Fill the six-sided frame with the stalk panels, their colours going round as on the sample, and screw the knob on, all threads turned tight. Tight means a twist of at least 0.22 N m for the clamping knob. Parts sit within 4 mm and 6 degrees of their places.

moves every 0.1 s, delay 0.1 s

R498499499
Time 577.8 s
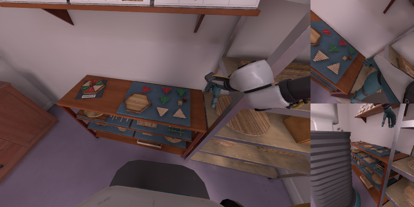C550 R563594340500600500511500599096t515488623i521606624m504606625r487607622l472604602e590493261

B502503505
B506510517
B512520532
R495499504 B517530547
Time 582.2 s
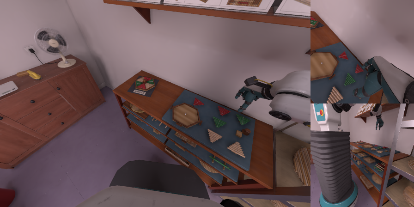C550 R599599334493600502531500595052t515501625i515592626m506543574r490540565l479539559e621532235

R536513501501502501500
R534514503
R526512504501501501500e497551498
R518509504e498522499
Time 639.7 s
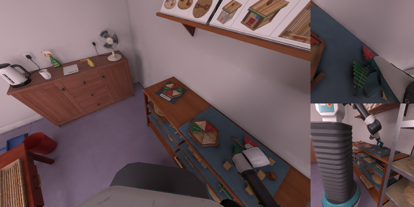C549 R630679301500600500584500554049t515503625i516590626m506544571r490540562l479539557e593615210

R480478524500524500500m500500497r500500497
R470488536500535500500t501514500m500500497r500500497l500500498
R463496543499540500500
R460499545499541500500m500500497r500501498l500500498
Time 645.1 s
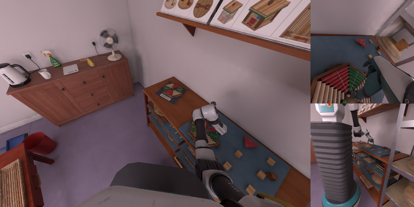C549 R599671332500600501589500455057t515498624i515596625m506543574r490540566l479539560e551628267

Rt500497500i502503500m499501512
Rt500494500i505507500m498515535
Rt500492499i507508499m499537547
Rt500493499i507506499m501558538
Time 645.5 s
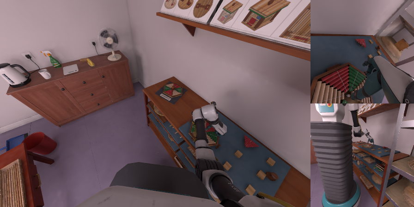C549 R599671332500600501589500455067t515493624i518602625m505548598r490540566l479539560e551628267

Rm502544518
Rm502528502
Rm500512499
Rm500507499
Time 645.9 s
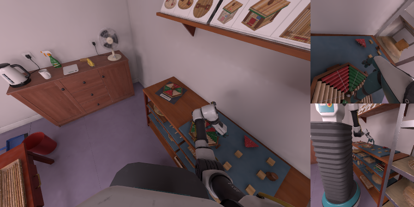C549 R599671332500600501589500455096t515488623i524604625m506601626r490540566l479539560e551628267

R507498497t500509501i500489500m500495500
R522498494m500488500
R539497489t500508501i500496500
R551496486499499500500t500505500i500499500m500495500
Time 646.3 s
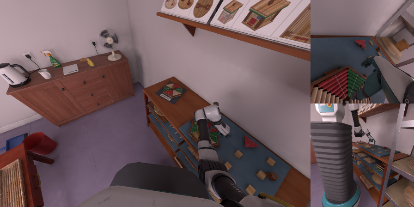C549 R608670331500600501589500455083t515497624i524594625m506595625r490540566l479539560e557628266

R559496484t500504500i500497500m500499500
R561496483t500508501i500493500m500499500r500500498l500501498
R561495483t500503500i499500500m500498500r499500500l500501500
R560495483t500499500i500502500m500499500
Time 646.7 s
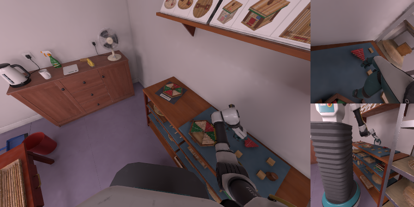C549 R631670324500600500590500456074t515503625i524591625m506593625r490540565l479539559e573624262

R560495484r500500501l500500501
R560495483
R554495485
R543496487
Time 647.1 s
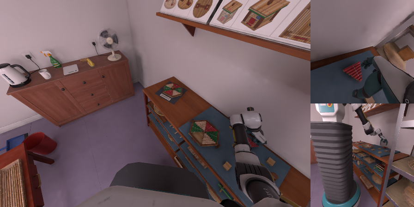C549 R653669319500600500590500456078t515501624i524593625m506593625r490540566l479540560e584618262

R527496492
R511497496
hold
R498498499
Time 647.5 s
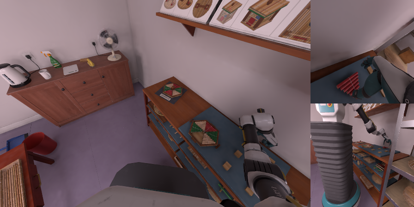C549 R663668317500600500590500456078t515500624i524593625m506593625r490540566l479539560e589613263

R499498499500500500500
R499498499
hold
hold
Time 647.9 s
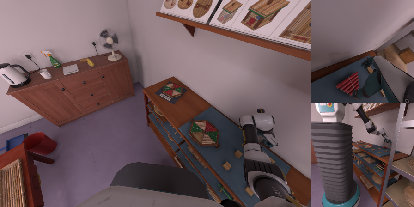C549 R663668317500600500590500456078t515500624i524593625m506593625r490540566l479539560e590613263

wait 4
R495510501t500494500i500506500m500506500
R492523503500501500500
R492529503
R496523501m500502500
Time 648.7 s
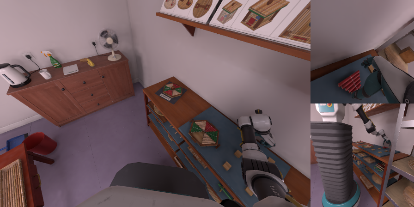C549 R661673317500600500590500456087t515496625i524598625m506597625r490540566l479539560e588614265

R497514499
hold
hold
hold
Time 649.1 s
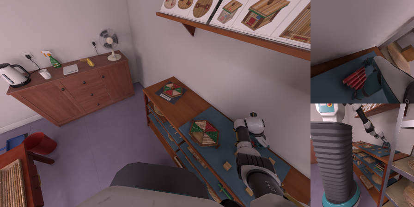C549 R661680317500600500589500455090t515494624i524600625m506599625r490540566l479539560e585613269

hold
hold
Rt500505500i500495500m500495500
hold
Ri500495500
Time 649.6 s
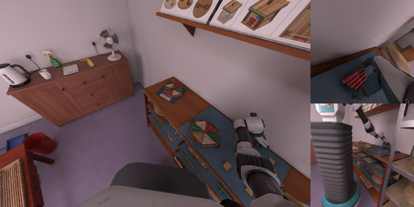C549 R660680317500600500589500455085t515497625i524597626m506597625r490540566l479539560e585613268

Rt500504500i500495500m500495500
Rt500504500i500495500m500495500
Rt500504500i500495500m500495500
Rt500499500i500495500m500501500
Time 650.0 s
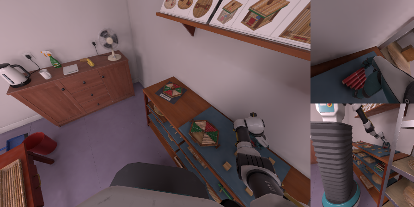C549 R660680317500600500589500455076t515501624i524591625m506591625r490540566l479539560e585613268

Ri500495500
Ri500495500
Rt500504500i499500500m500498500
Rt500510501i499499500m500495500r500500498l500500499
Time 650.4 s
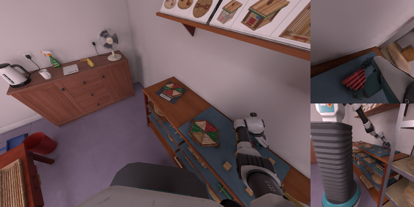C549 R661680317500600500589500455077t515499624i524587625m506593625r490540566l479539560e585613268

Rt501515501i499497501m500492500r500500497l500500497
R499495499i499494500l501500497
R497483499500497500500t500513500i499492500m501493499r500500497
R492472500500493500500r500500497l501501498
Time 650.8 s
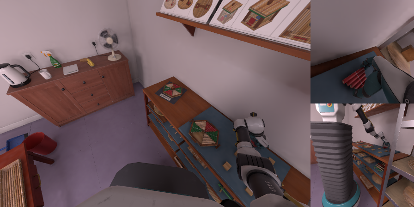C549 R660679317500600500589500455072t515503625i524589626m505590626r490540563l479540557e586613268

R482474501501484500500l500500498
R471484501501475500500r500500497l500500498
R463493502500467500500r500500497l500500498
R459496503500462500500
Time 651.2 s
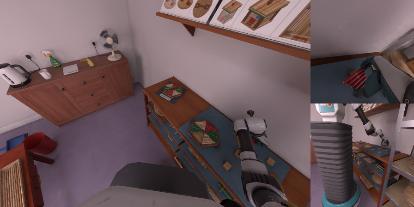C549 R653671318500600500598500479071t515503624i525588625m505590625r490540560l479540555e587619255

R456499504500458500500r500501497l500501498
R454499505500457500500
R454499505500457501500
R454499505500457501500r499501499l500501498
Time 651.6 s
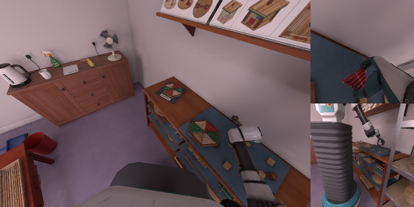C549 R636671320501600500594499535071t515503624i525588625m505590625r490541557l478541552e586624236

R454500505500457501500
R454500505501457501500
R454499506501457501500t501512501i498493500r500502499
R455499505500457501500
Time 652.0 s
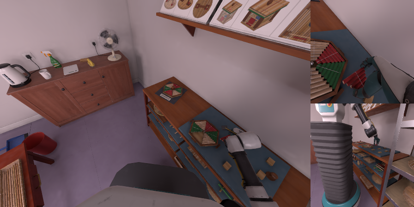C549 R617671321500600500558500581071t515503624i525588625m505590625r490542556l478542551e587623223

R455500506500457501500
R455500506501457501500
R454499506501457501500
R455499506500457500500
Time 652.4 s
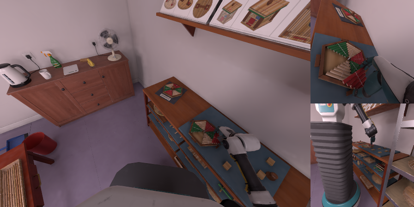C549 R600672323500600500503500600071t515503625i525588625m505589625r490543556l478542551e587622220

R455499506500457501500
R455499506500457501500
R454499506500457501500
R454500507500457501500
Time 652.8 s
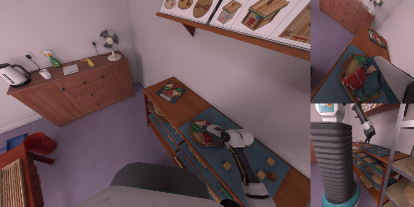C549 R582672325501600500446501584071t515503625i525588625m505589625r490543556l478542551e585624226

R459500506500462501500
R466499505500469501500
R476498504500478501500
hold
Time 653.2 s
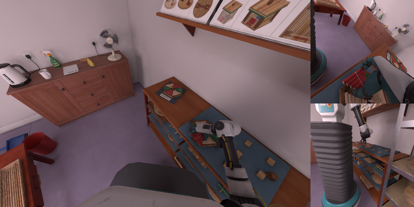C549 R567672326500600500413500549071t515503625i525588625m505589625r490543556l478542551e575630238

hold
R499499499499500500500
hold
hold
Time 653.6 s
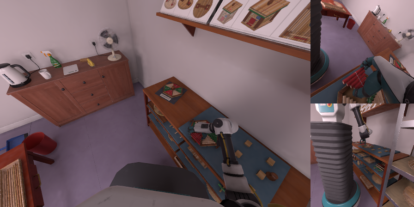C549 R565672326500600500410500544071t515503625i525588625m505589625r490543556l478542551e572630242

hold
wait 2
R500500500
hold
hold
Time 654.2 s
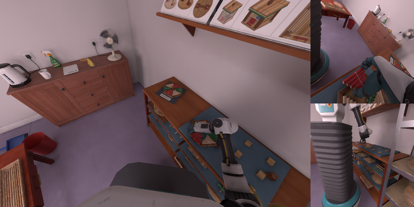C549 R565672326500600500410500544071t515503625i525588625m505589625r490543556l478542551e572630242

hold
R495504499t501512500i497493500m502495500
R490510498
R491514498
R495514499
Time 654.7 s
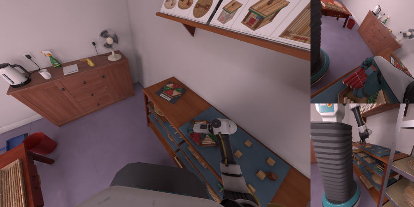C549 R564674326500600500410500544071t515503625i524588625m505590625r490543556l478542551e570631241

R498509500
hold
hold
hold
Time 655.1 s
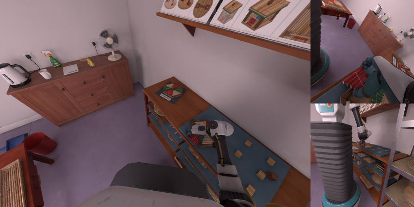C549 R563678326500600500410500544071t515503625i524588625m505590625r490543556l478542551e568632241

hold
Rt500506500i498496500m501497500
Rt499500500i500499500m500499500
Rt500498500i500502500m500502500
Rt500496500i500505500m500505500
Rt501494500i499510500m501508500r500499502l500499501
Ri499509500m501507500r500496504l501498505
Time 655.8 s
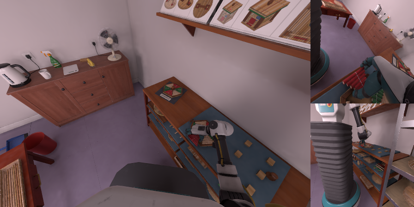C549 R563678326500600500410500544076t515500624i525590625m505592625r490543556l478542551e568632241

Rt500499500i499505500m501503500r500499505l500499504
Ri499500500r500499503l501498504
R499496500i500499500r500501505l500499504
R499490500i500499500l501499504
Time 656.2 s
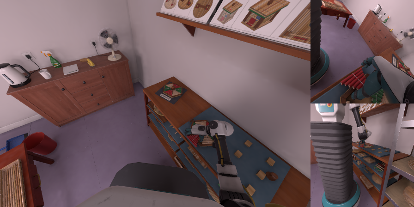C549 R563678326500600500410500544087t515496625i523598625m506598625r490541560l478540555e568632241

R499486500l500501503
R499485500r500500502l501500502
R500489493499500498500l500500501
R503493481498500494500r500499501
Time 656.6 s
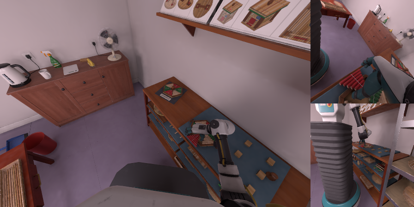C549 R563674326500600500410500544086t515497625i524597625m506598625r490541564l479539559e569632241

R504497469496501491500r500499501
R505498464495501490500
R505503471495500492500
R506510487
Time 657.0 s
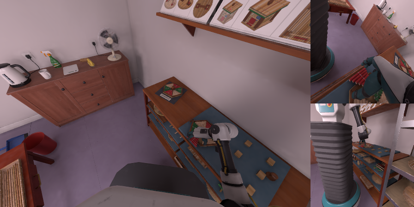C549 R565673316510599495411511545086t515497625i524597625m506598625r490540566l478539560e570632233

R508511502
R512506510
R515501512
R514500510
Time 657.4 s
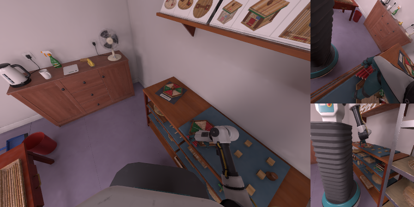C549 R569676314514599493412515544086t515497625i524597625m506598625r490540566l478539560e571632232

R511499508
R509499505
R508499505
R508500505m497496501
